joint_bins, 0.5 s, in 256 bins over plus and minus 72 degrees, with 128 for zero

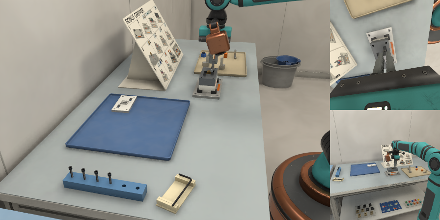R joints -16 -6 103 0 83 -87, 574 149 109, 1 0 -100, -97 -23 0, 8. Camera 254 1189 495, 39 -78 -48, -90 -44 -2

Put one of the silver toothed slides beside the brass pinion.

128 128 130 128 126 128 0
